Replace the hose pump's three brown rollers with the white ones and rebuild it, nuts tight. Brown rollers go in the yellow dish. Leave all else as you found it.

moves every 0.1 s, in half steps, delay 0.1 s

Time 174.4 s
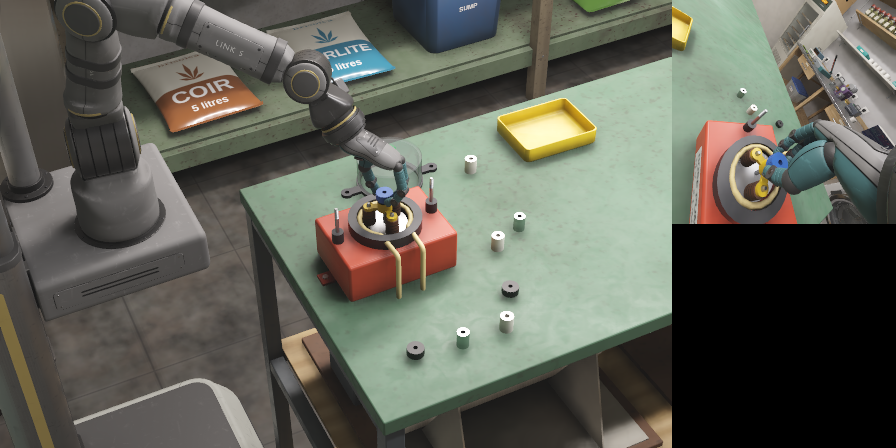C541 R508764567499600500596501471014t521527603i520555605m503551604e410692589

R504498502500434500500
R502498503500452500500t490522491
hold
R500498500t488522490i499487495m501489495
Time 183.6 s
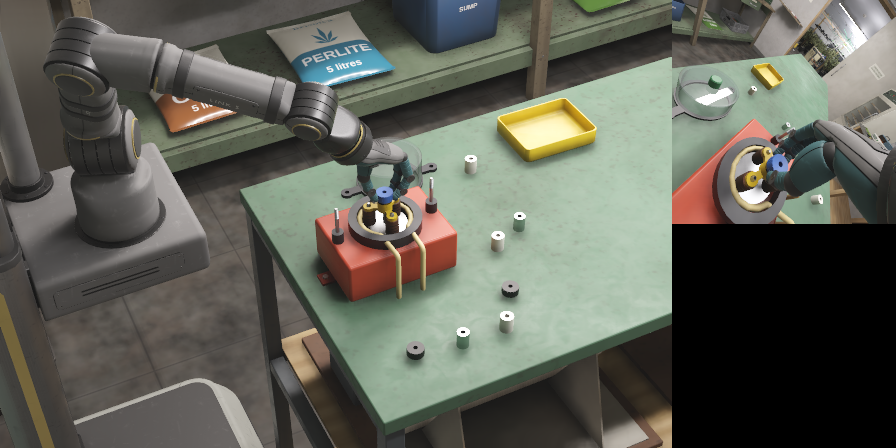C541 R508763568500600500593500537019t513523604i520555605m505555605e410699566

Rt500499500
Rt500499500i500502500m500502500
Rt500498500i500502500m500502500
Rt500497500i500504500m500504500
Rt500497500i500503500
Ri500501500
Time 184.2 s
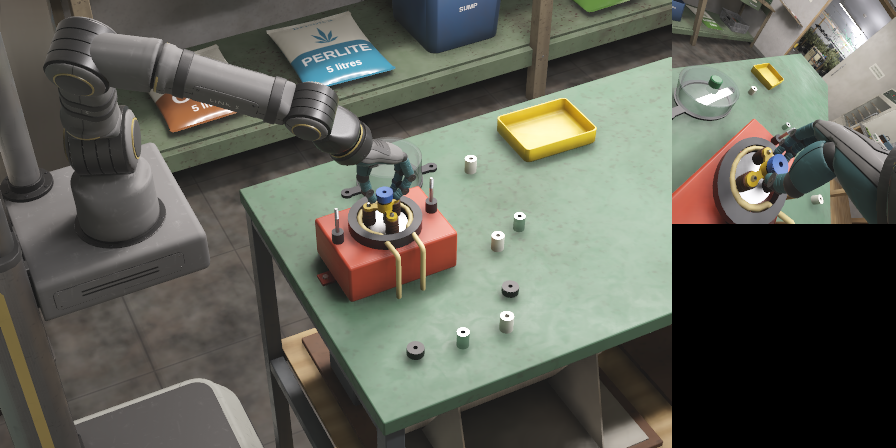C541 R508764568500600500593500537025t513521604i520559605m505558606e410699566

hold
R503500500500502500500
R503500500498522501500
R501500502498548501500
R501500502498568501500i500501500
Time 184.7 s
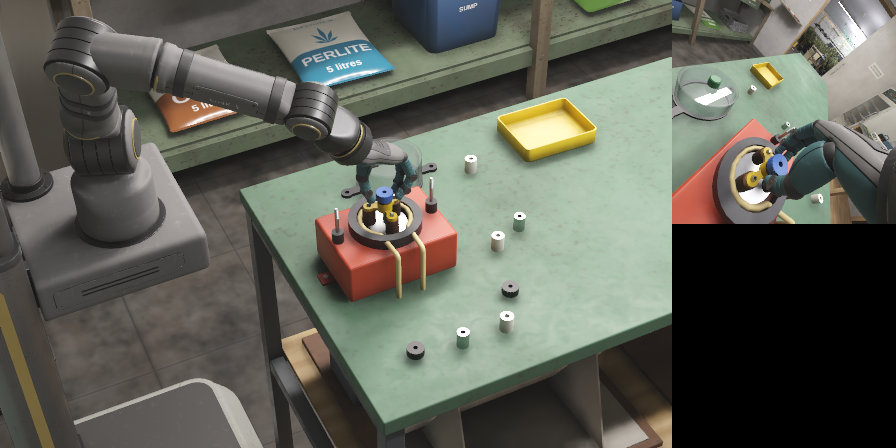C541 R508764568500600500596500528028t513519604i520559605m505560606e409697570

R500500500500578500500
R489498483500562500500
R477496464499538498500
R480498480
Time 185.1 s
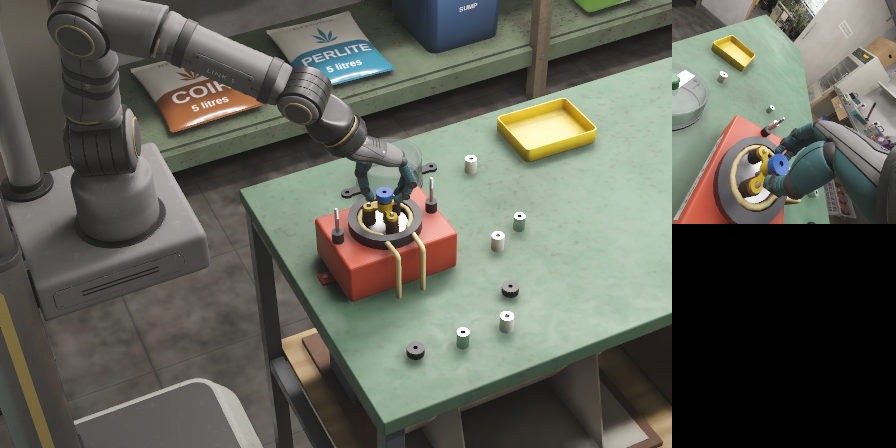C541 R507763566500600500600500493029t513519604i520561605m505560606e409692584

R492500516
R498500550i499496500
R496500566i500494500
R505500552i500492499
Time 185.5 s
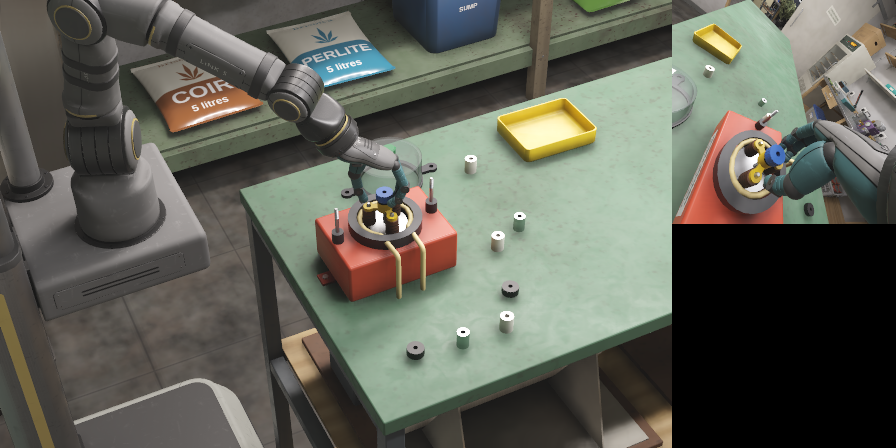C541 R506763568500600500599500490032t513519604i520564606m505563606e408691592

R523500530m501494498
R545500506i500499500m501491498
R547500486i500502500
R529502465m500499500
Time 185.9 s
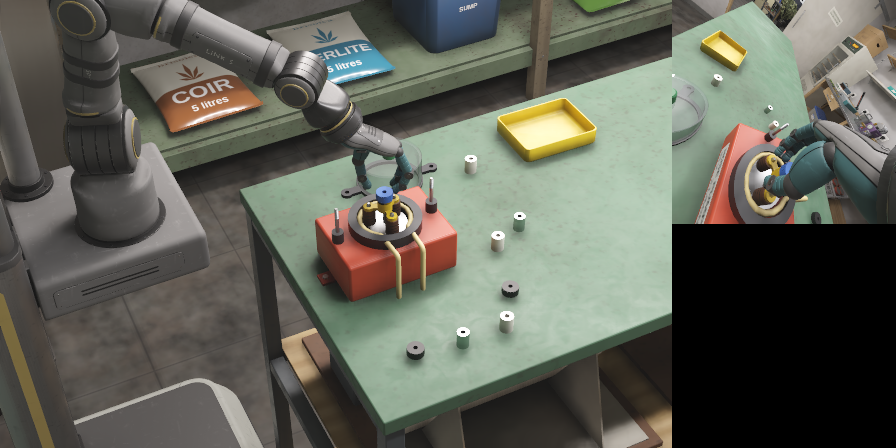C541 R509763573500600500600500491027t513519604i520558605m506559605e411693584

R510502451m500501500
R506500442
R494500444t495502499
R466498456t491506499
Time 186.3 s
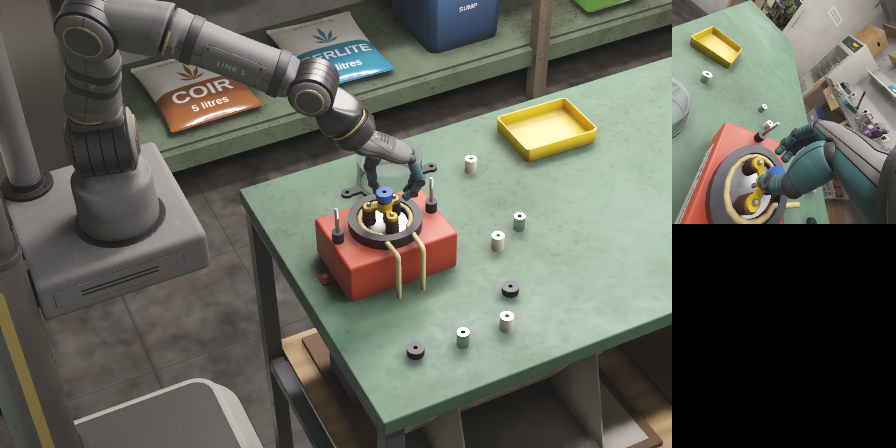C541 R512763567499600500600501491036t520511605i520560605m506559605e412694579

R453500488t492511499
R464500528500500500500t498504500e471486548
R485502555t501501500e486490547
R493502566t502499500e490492546
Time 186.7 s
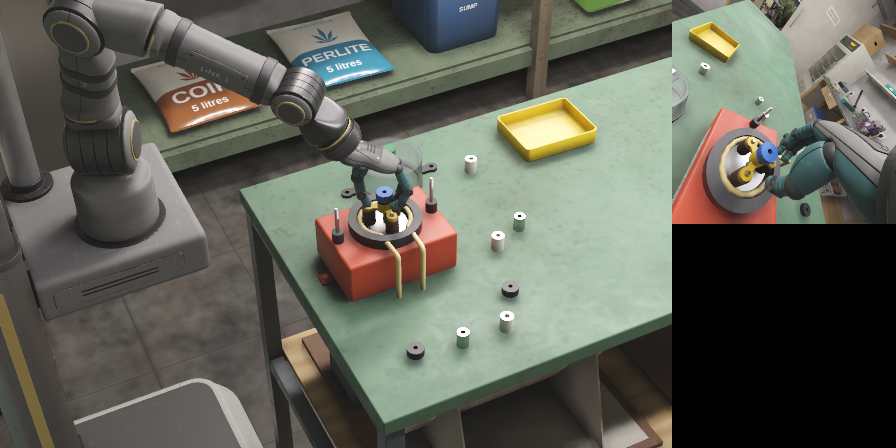C541 R506763565500600500600500490028t511520604i520562605m506559605e407692584

R498498562i500495500e490494526
R509500541e500502487
R525502519m500493499e514510459
R538502501i501500500m499494499
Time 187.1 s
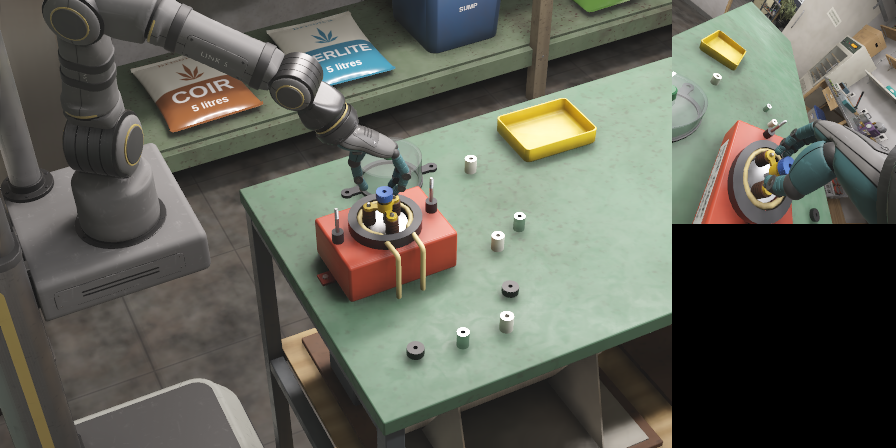C541 R506763573500600500600500490029t513519604i520559605m506562605e407692585

R544504491i500501500m500498500
R529504475m500501500
R511502459m500501500
R504500446
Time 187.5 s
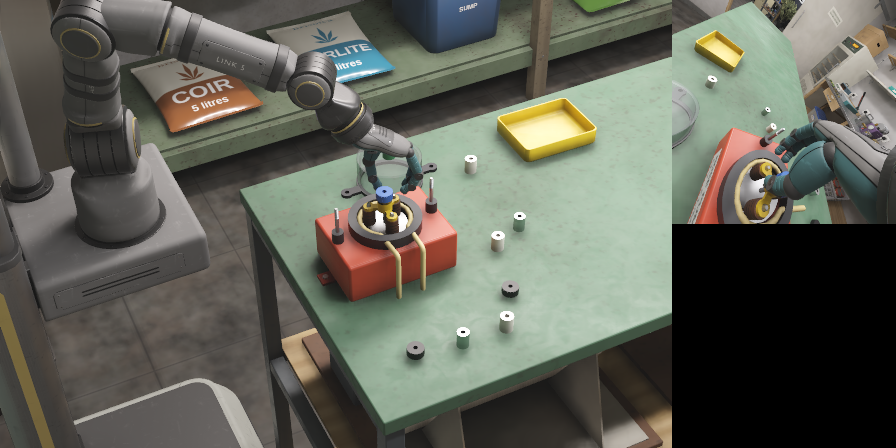C541 R512763571500600500600500491028t513519604i520560605m506559605e411695578

R503500439
R481500449t492503500
R454500467t490509499
R455500510t494509499
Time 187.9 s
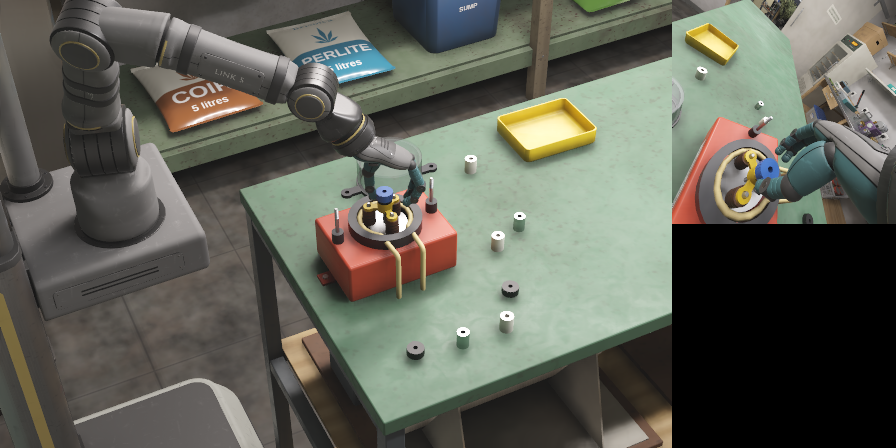C541 R510763563500600500600500490032t514515605i520560605m505559605e409695576

R473500544t499503500
R491500563t502500500
R494502568
R505502552i501494499
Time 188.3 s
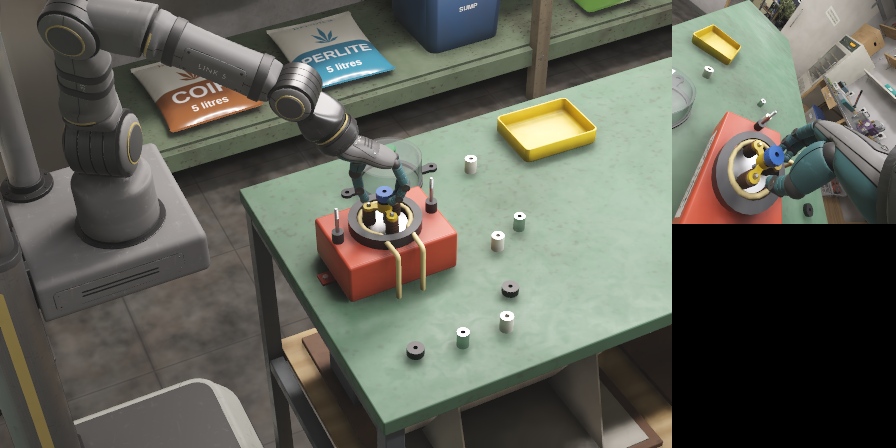C541 R506763568500600500600500490031t512520604i520564606m505563606e406692584

R522502528e521500501
R541500507i500499500m500492498
R545500490m500496499
R531502471m500499500
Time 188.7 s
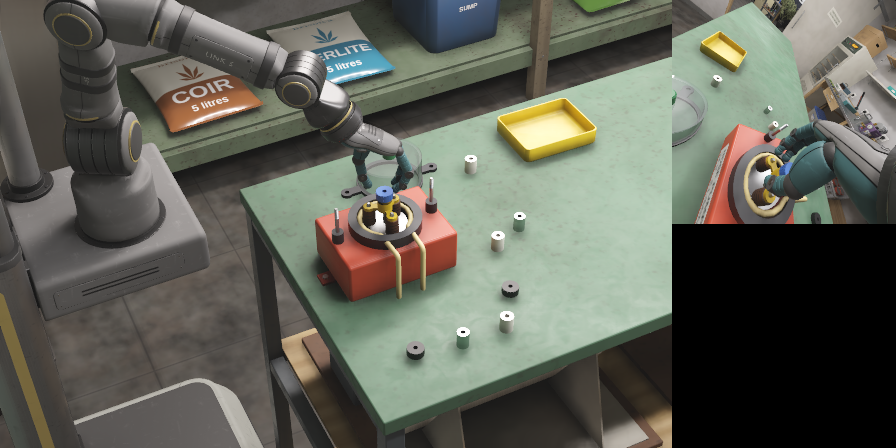C541 R509763573500600500600500491027t513519604i520559605m505559605e410693582

R511502456
R504502444m500501500
R500500442m500501500
R475500451t491503500
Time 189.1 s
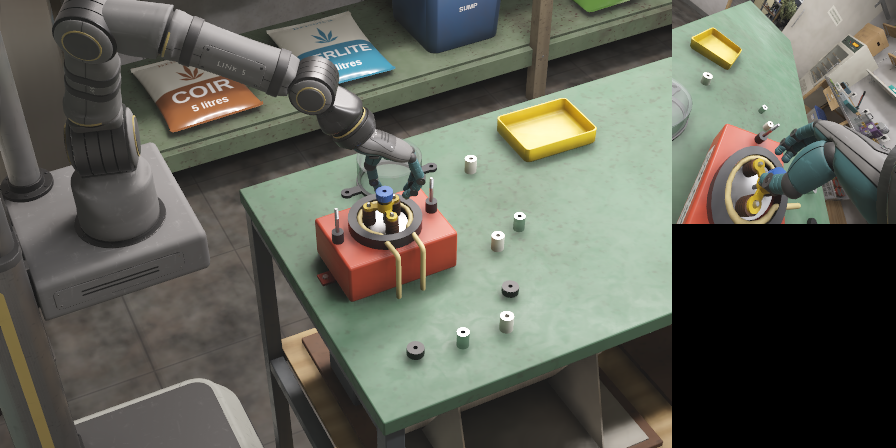C541 R511763566500600500600501490036t520511605i520559605m505559605e411695577

R453500476t490509499
R458500518t495507499
R478500547t500502500
R493500563t502500500
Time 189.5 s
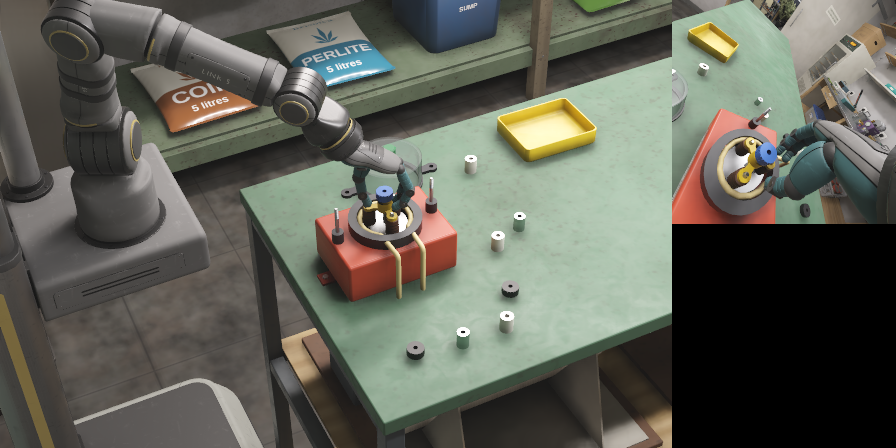C541 R506763564500600500600500490028t510520604i520561606m505559605e407693582

R496500566e493492543
R505498549i500494499e497500500
R521502524i500498499m501493499e510510464
R538502503m500492499e525514448
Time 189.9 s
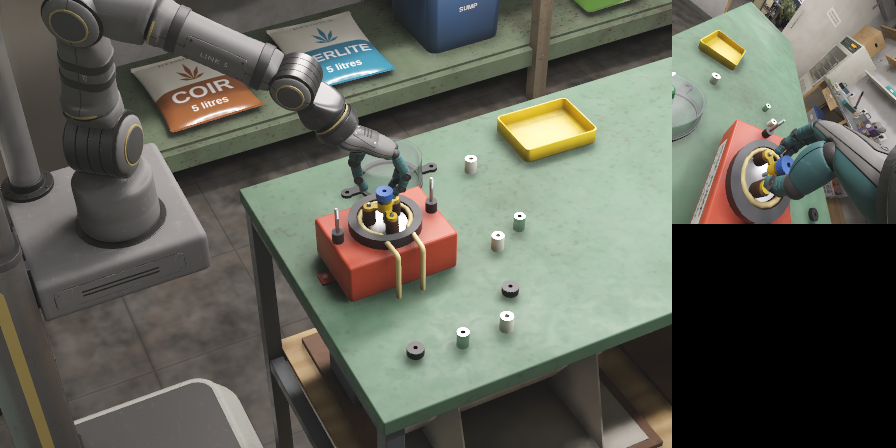C541 R507762573500600500600500490028t512519604i520559605m505561605e406692584

R545504493i500501500m500497499
R531504478m500501500
R512504460m500501500
R504502446
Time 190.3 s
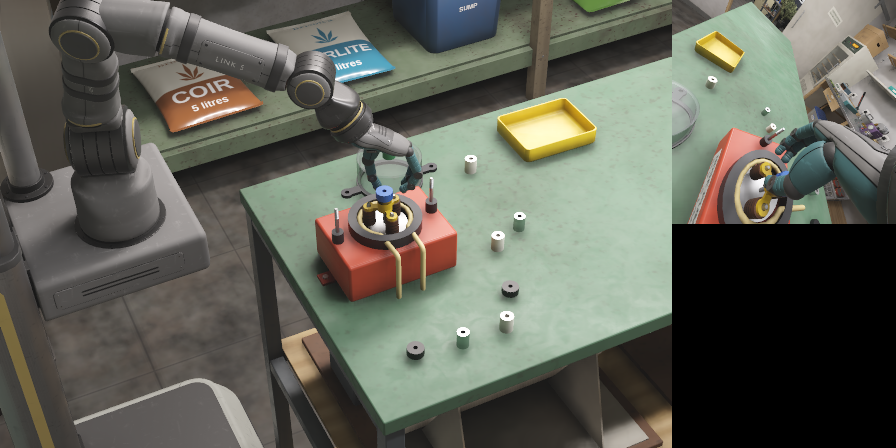C541 R512763571500600500600500491028t513519604i520560605m505559605e411695578

R506500439
R484500447t493502500
R456500466t490508499
R454500506t494509499
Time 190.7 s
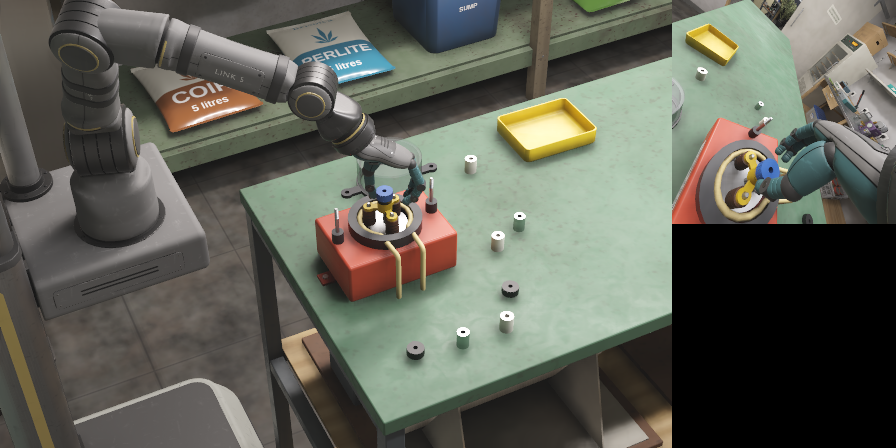C541 R511763563500600500600500490032t514515605i520560605m505559605e409695575

R471500540t500503500
R491500560e489488539
R496502569t502499500e491490535
R508502552i501494500e506496521
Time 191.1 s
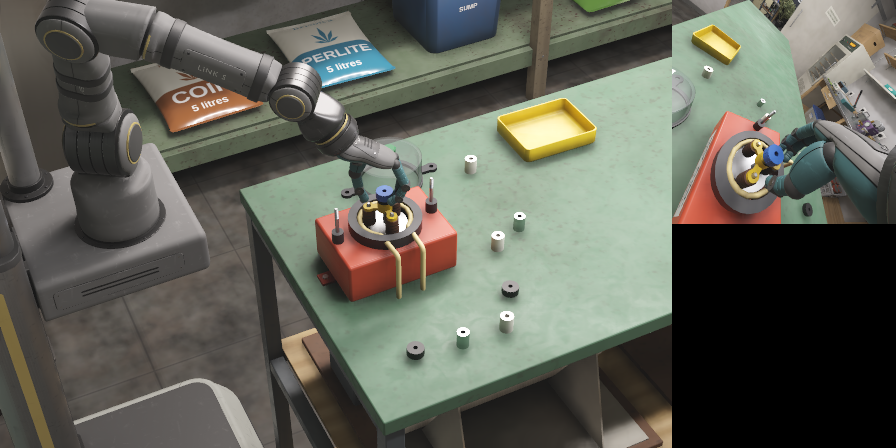C541 R506762569500600500600500490031t512520604i520562605m505564606e405693581

R529500531i500496500e526504495
R549500505i500499500m500493499
R541500478
R520504457m500499500
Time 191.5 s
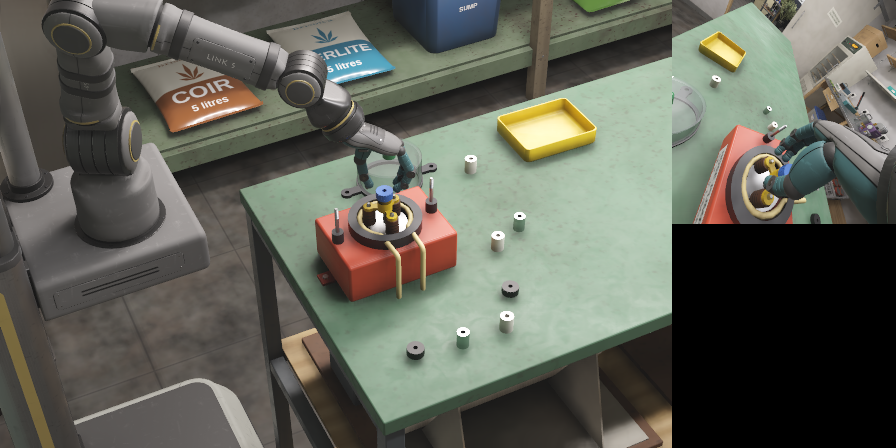C541 R510762573500600500600500491028t512519604i520559605m505559605e410694579

R507502444m500501500
R505500441
R482500448t493504500
R455500469t491510499
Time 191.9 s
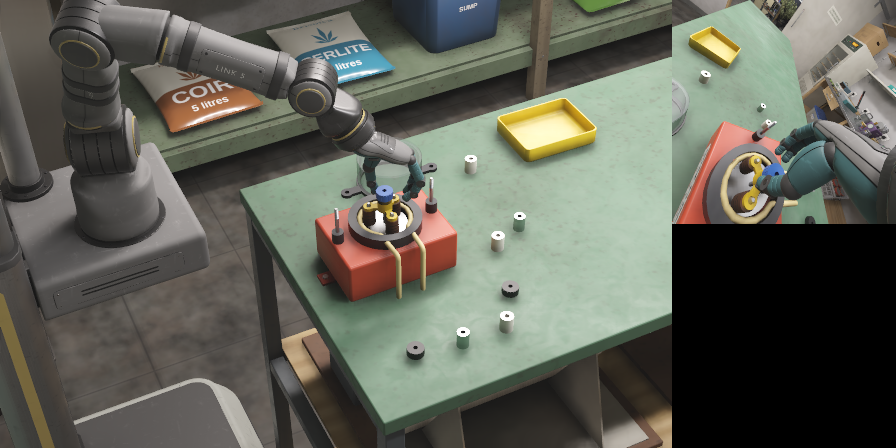C541 R511763565500600500600500490036t517511605i520559605m505560605e410696574

R455500510
R473500544t500502500
R491500563
R496502569t502499500
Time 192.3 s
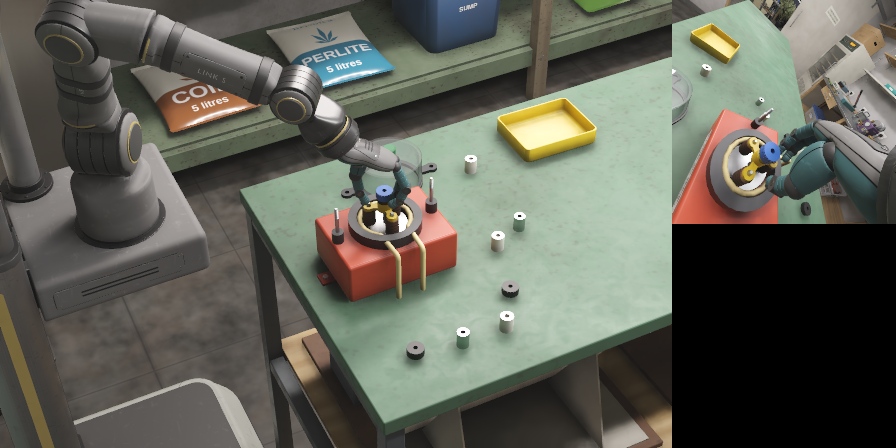C541 R506762566500600500600500490029t511520604i520564606m505560605e406693580

R506502551i500495499
R528502526m501494499e526504498
R549500505m500492499e540512474
R544500481
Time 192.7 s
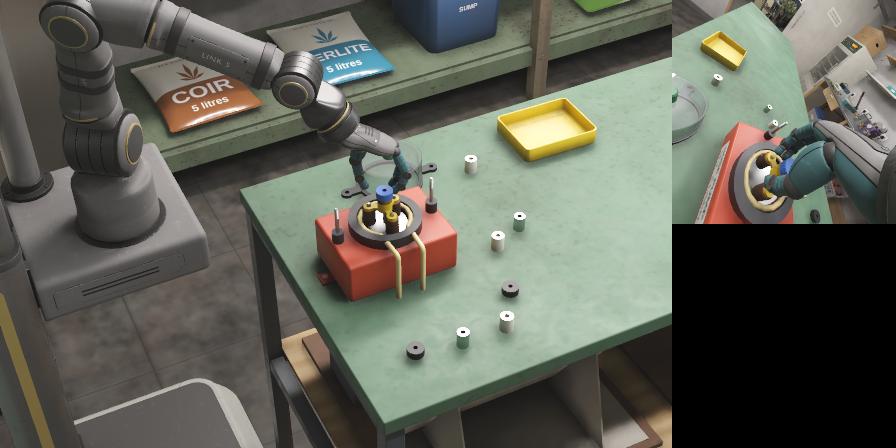C541 R509762573500600500600500490028t513519604i520559605m505560605e408693582

R521502461m500499500
R507502447m500501500
R506500439
R498500461t494502500
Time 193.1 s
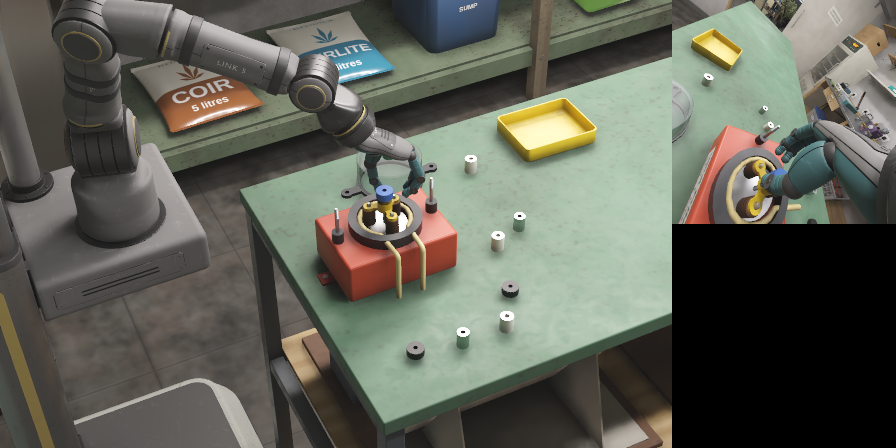C541 R512762567500600500600500491034t520512605i520559605m505559605e411695577

R482498496t490508499
R477500523t493511499
R480500526t497508499
Rt500506499
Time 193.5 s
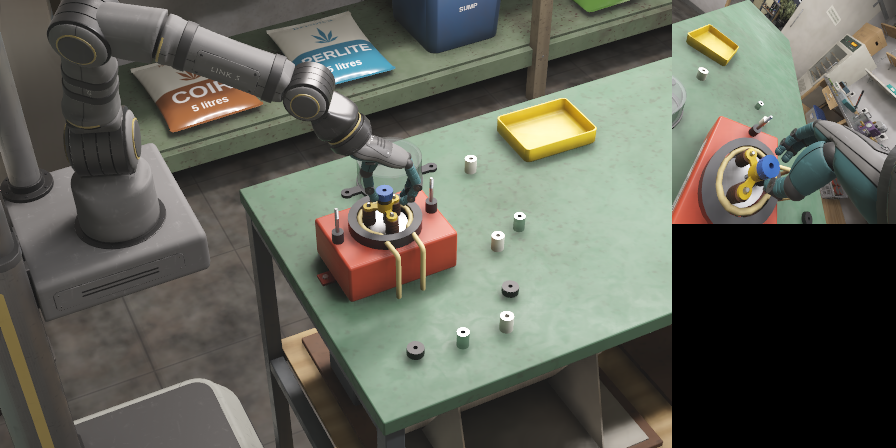C541 R509762567500600500600500490028t510519604i520559605m505559605e409694580

Rt502501500
Rt503498500
Rt503497501
hold
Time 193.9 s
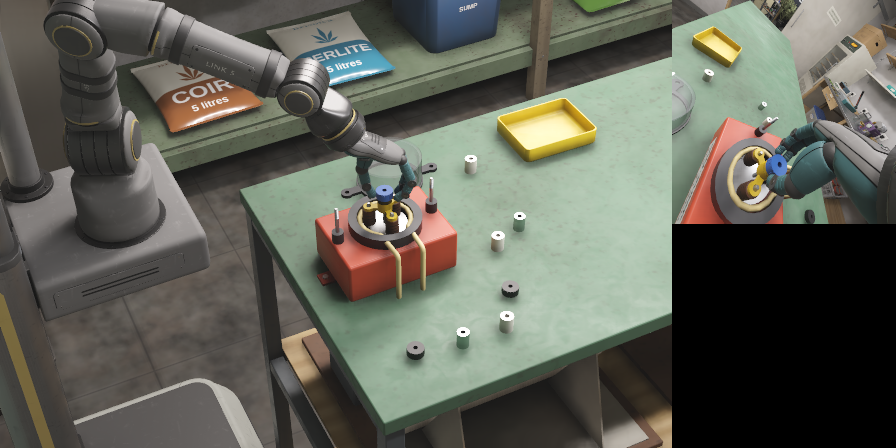C541 R508762568500600500600500490027t512520604i520559605m505559605e408693581

hold
R498500494
R483500475
R475502468
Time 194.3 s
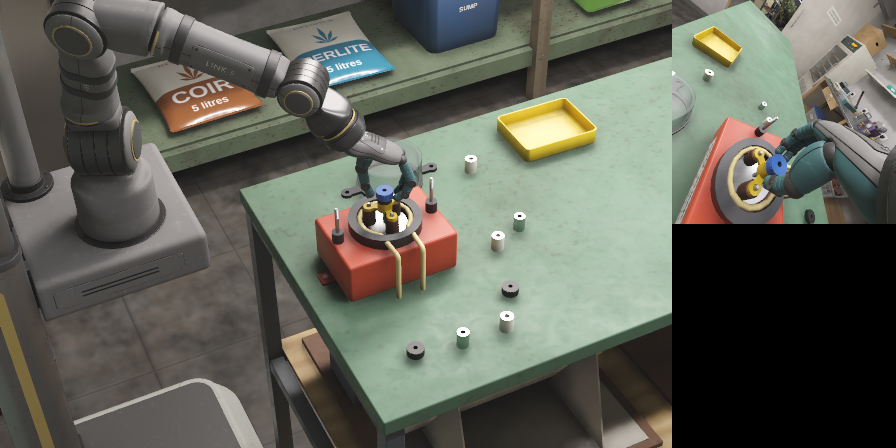C541 R507762566500600500600500490029t513519605i520560605m505559605e408693581

R484502495
R495500529i500498500
R497498558i500496500
R496500564i500494500
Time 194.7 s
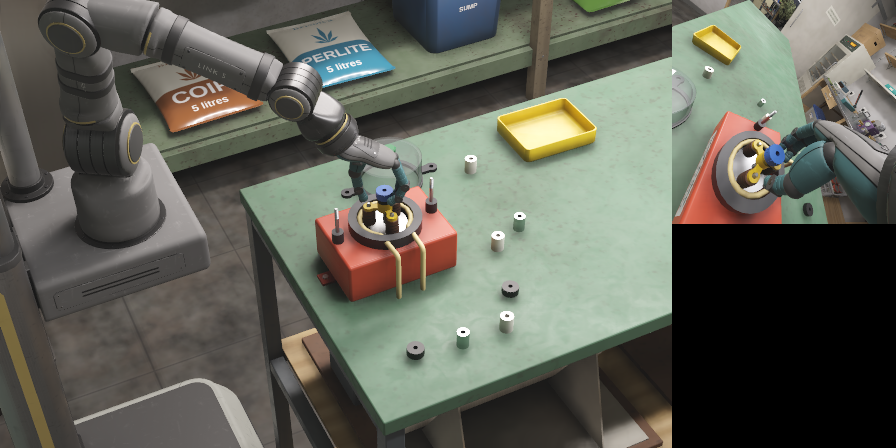C541 R506762568500600500600500490032t513519605i520564606m505562606e406693584

R507502545i500493500
R523502523i500497500m501492499
R538500503i500500499m500492498
R545500496i500501500m500497499
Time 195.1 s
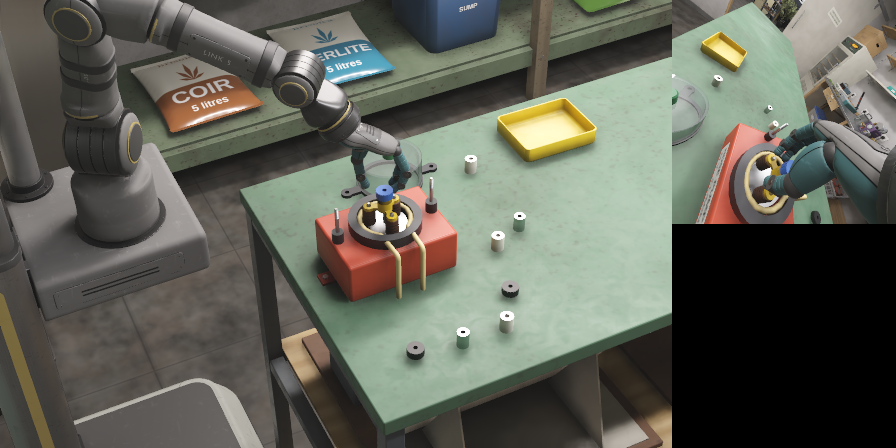C541 R509762573500600500600500491027t513519605i520558605m505559605e408692586

R532502480m500500499
R513502462i500501500m500501500
R504502446
R505500441m500501501
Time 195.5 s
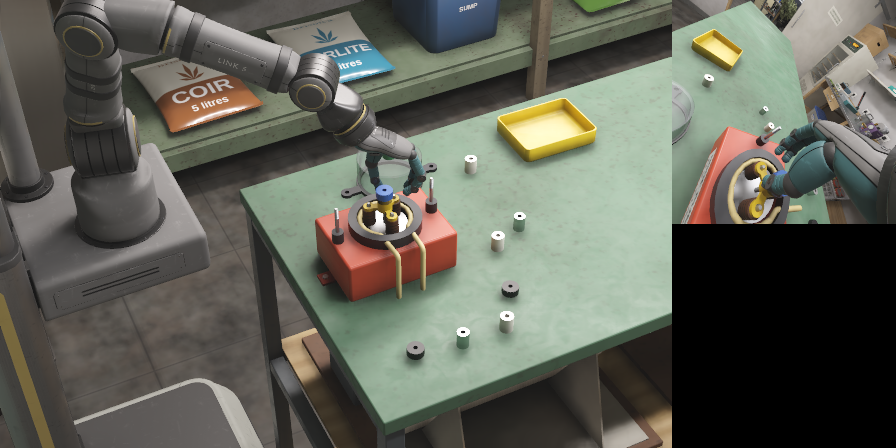C541 R512763569500600500600500491030t518517605i520559605m505559605e411694580

R488500446t494502499
R458498462t490508498
R453500501t494510498
R467502536t499503500
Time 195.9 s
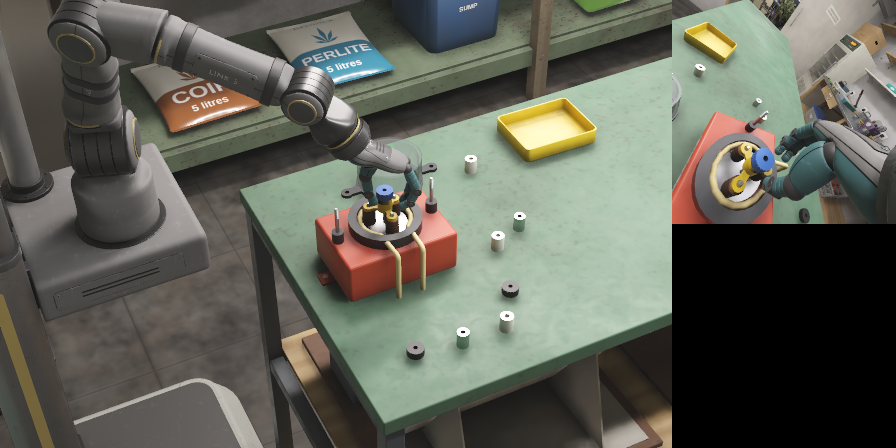C541 R507762563500600500600500490028t511519604i520559605m505560605e408693581

R490502559t501500501e491488550
R494502568t502499501e492490545
R497504555i500495500e496494531
R509504534m500495499
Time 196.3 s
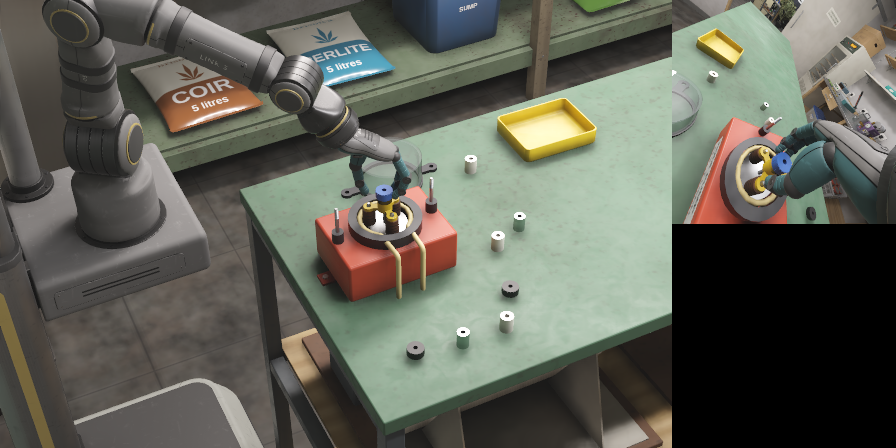C541 R506762572500600500600500490031t512520605i520560605m506565607e406692588

R521500511i500499500m500493498
R533498500m500495499
R536500495m500499500
R534502491
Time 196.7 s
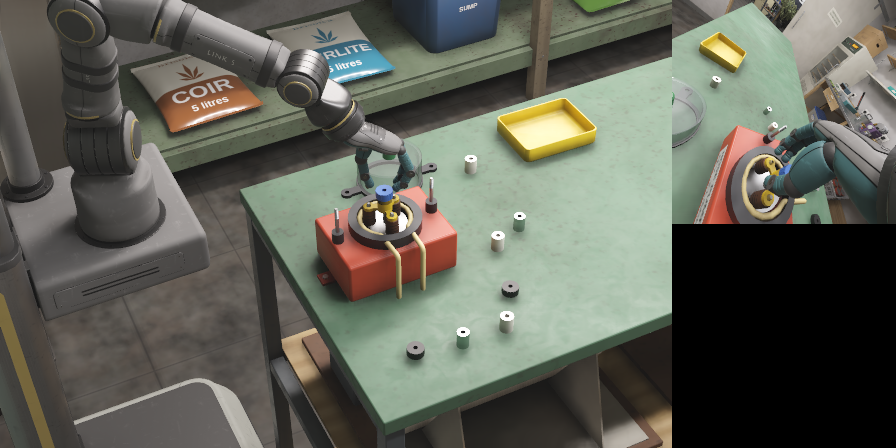C541 R510762573500600500600500491027t512519605i520559605m506559605e409693585

R522502476m500501500
R507502459
R501500446
R505500441
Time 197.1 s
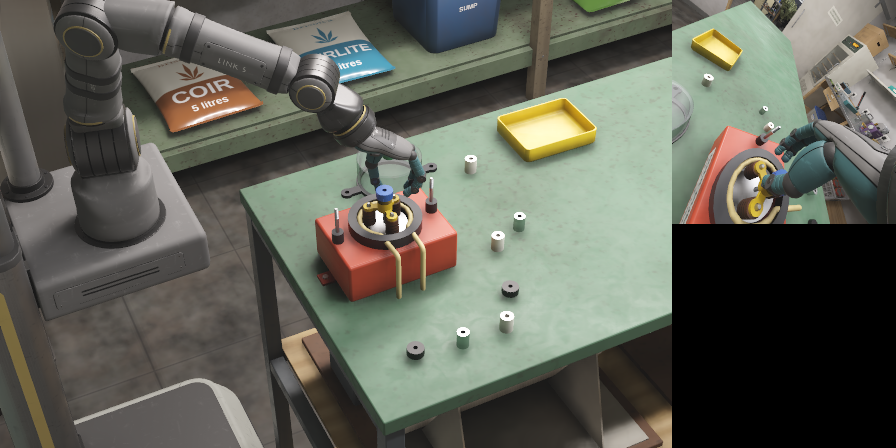C541 R511763568499600500600501491034t517512605i520559605m506559605e411694580

R484498449
R456500473t496510498
R452500510
R472502542t500501500
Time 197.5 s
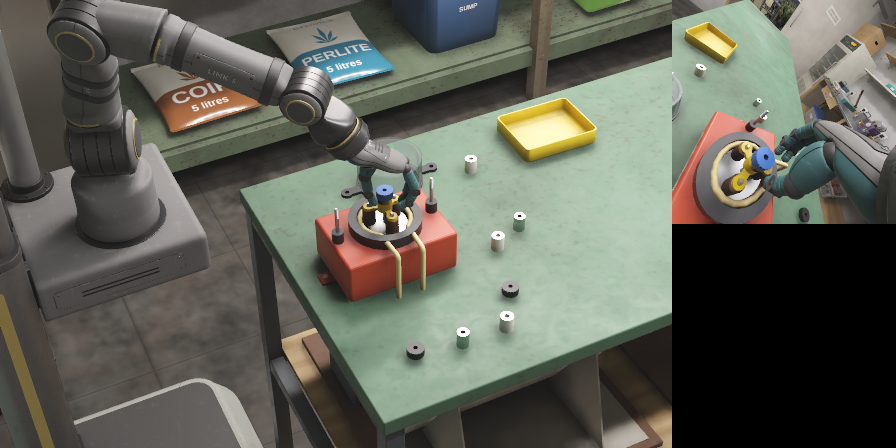C541 R507762563500600500600500490027t512520604i520559605m506559605e408693581

R491502560e492488549
R496502569e489492539
R502500552e493498511
R516502528m500494499e508504481
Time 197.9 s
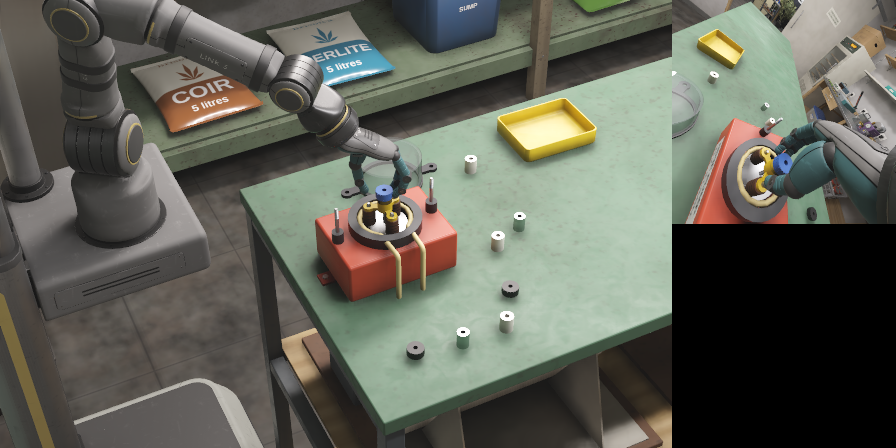C541 R506762572500600500600500490030t512519605i520560605m506565606e406692588

R532502505m499493499e521510461
R542502495e531514455
R537502486m500499500
R521502468m500501500
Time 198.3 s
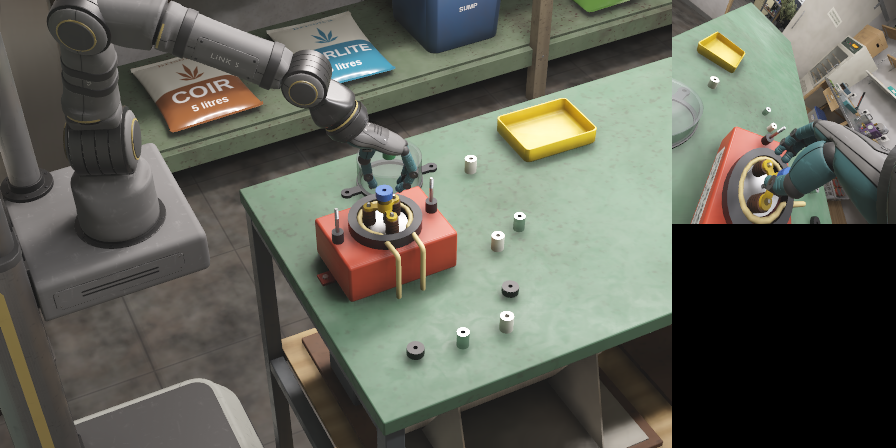C541 R511762572500600500600500491027t512519605i520559605m505558605e410694581

R506502452
R504500444
R496500442
R470500458t494507499
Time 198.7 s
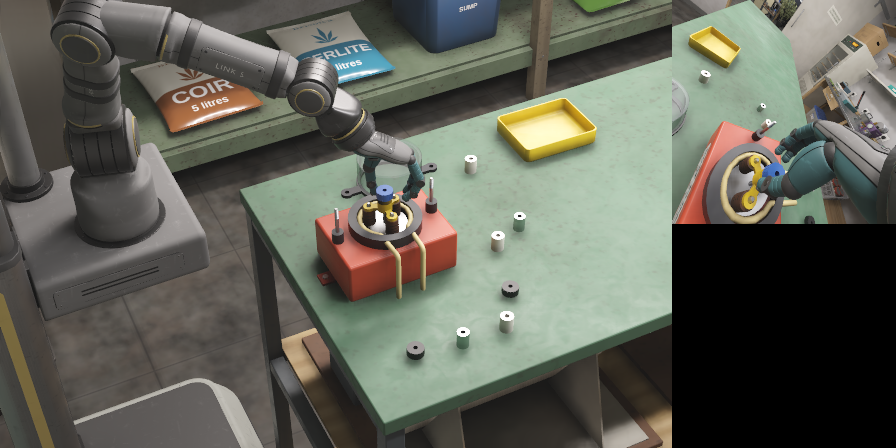C541 R511762565500600500600500490035t514512605i520559605m505559605e411695577

R453500488t497509498
R461500525t500503499
R482500552t501500500
R493502566e492488549
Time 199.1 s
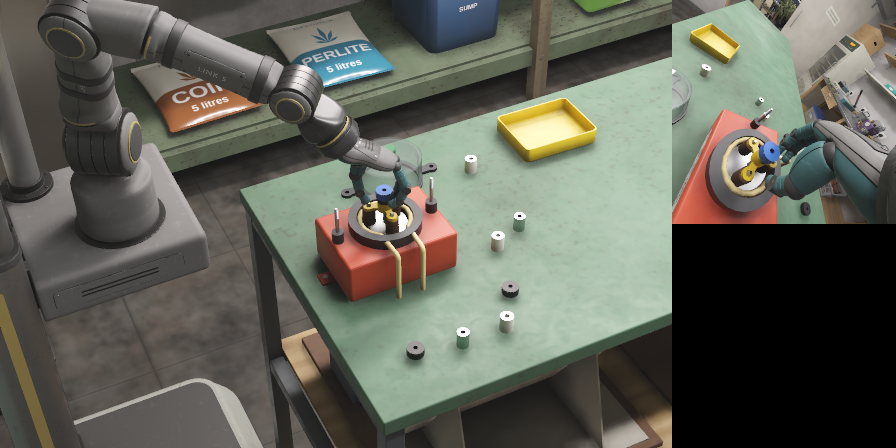C541 R506762567500600500600500490029t512520604i521564606m505560605e406693582

R495504562
R509504541i499496499
R523502517m501493499
R538498501m500494499
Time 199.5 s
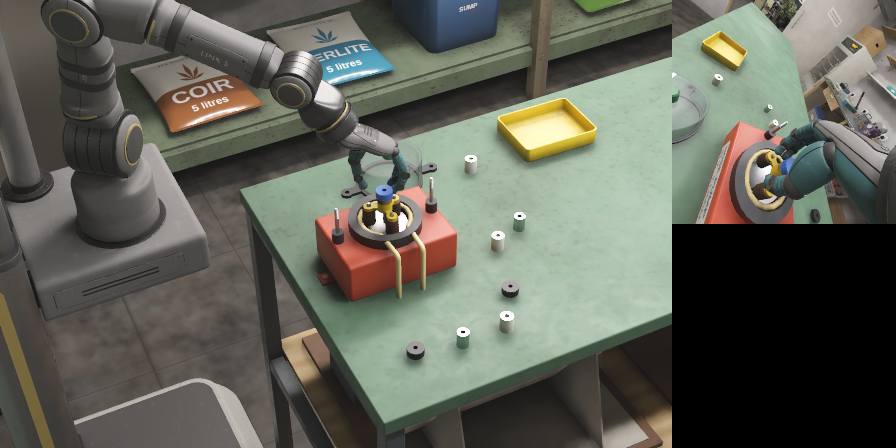C541 R508763573500600500600500491028t512519604i520559605m506560605e407692587

R542500492i500501500m500498499
R530502477
R512502460m500501500
R504500446
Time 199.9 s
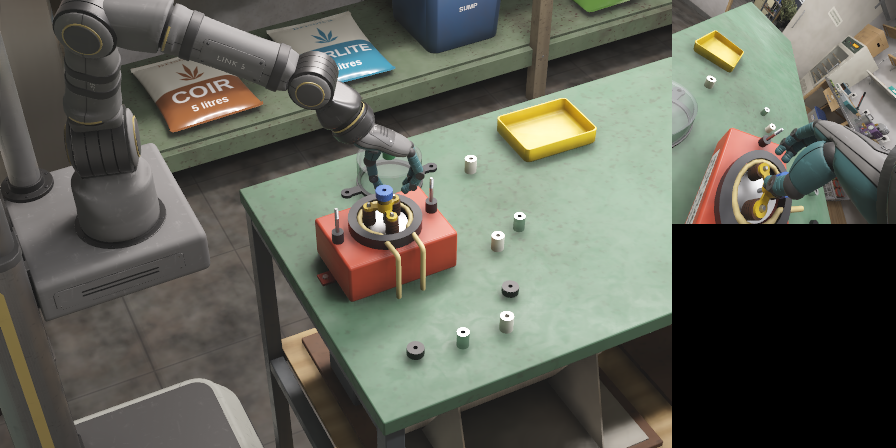C541 R512763571500600500600500491029t514518605i520560605m505559605e411694581

R506500442
R497502467t495505499
R481504508t496510499
R474504528t499508499
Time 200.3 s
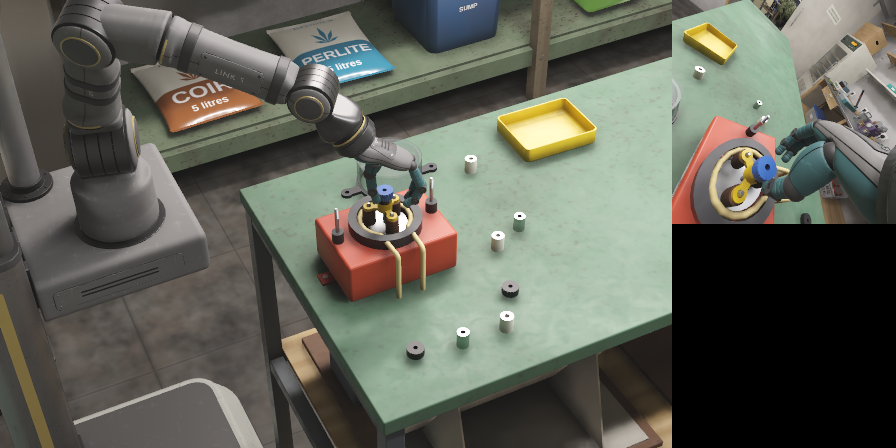C541 R510763566500600500600500491029t511518604i520560605m505559605e411695578

R478504524
R491504512t501504500
Rt502502500
Rt502498500
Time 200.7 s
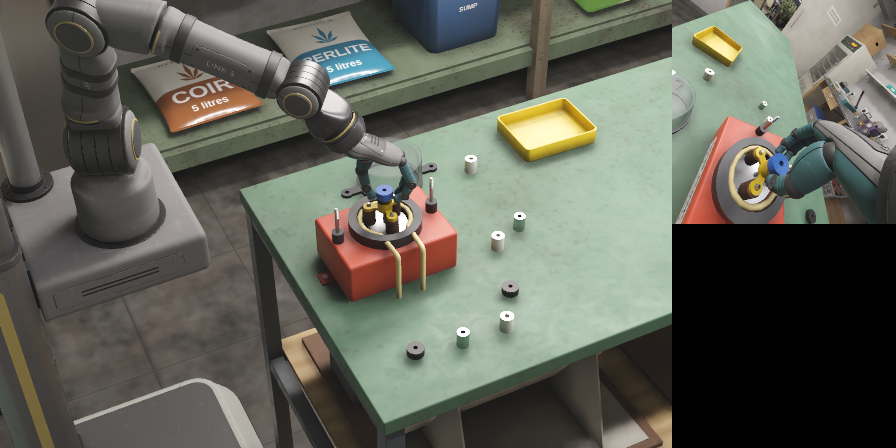C541 R508763568500600500600500490025t512522604i520560605m505559605e409693582

Rt501500500m500499500
Rt500504500i500497500m500496500
Rt500504500
Rt500504500i500497500m500496500
Rt500498500i500497500m500501500
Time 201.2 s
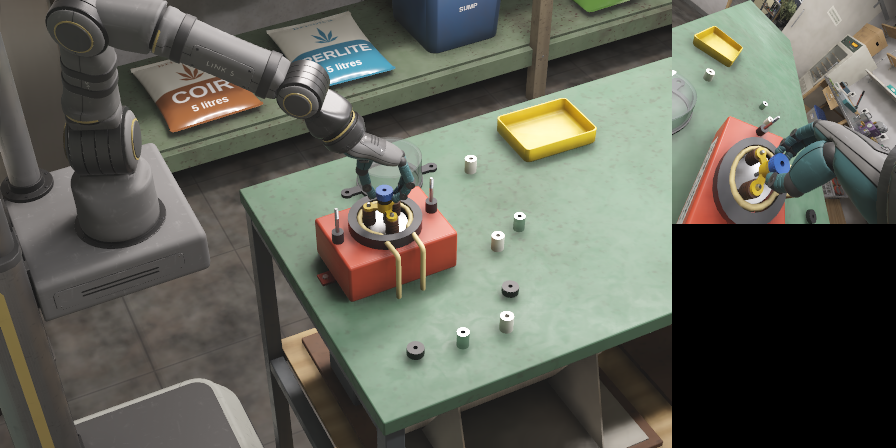C541 R508763568500600500600500490021t512523604i520557605m505556605e409693582

Ri500497500m500501500
Ri500496500
Rt501504500i500501500m500498500
Rt501507499i500499500m500497499
Rt501506499i500500499
Rt500504499i500498499
R503498500500496500500t500504499m500497499
R503496500500488500500
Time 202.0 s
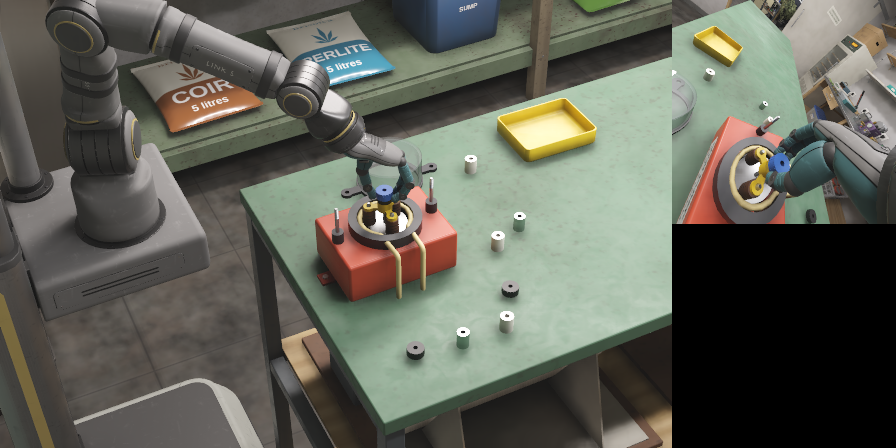C541 R508763568500600500600500491020t513524604i520556605m505556605e409693582

R502494499500482500500t500505499
R500492500500480500500
R501490502500484500500t500506499i499498500
Rt500507499i499497500
